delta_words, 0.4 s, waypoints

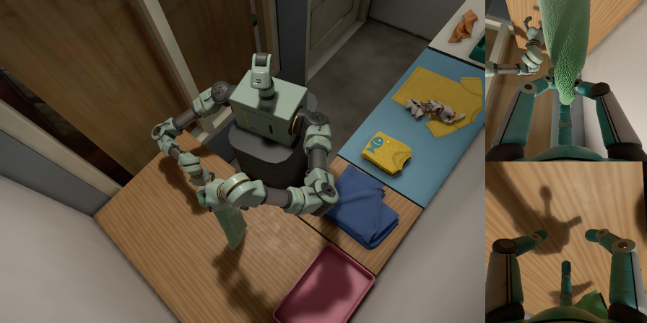R -401 1325 566, -1 100 0, 97 1 -22, 68, tips 0 -42 147, 36 21 147, -36 21 147. L -267 900 344, -59 77 24, 4 32 -95, 5, tips 0 10 147, 12 -8 144, -5 -6 147. Base. Camera 2204, -14 88 45, 99 16 0

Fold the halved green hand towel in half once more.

R right 0 open 1t500500500i500500500m500500500 L right 0 open 24t500472481i471518477m531521469 B500500500
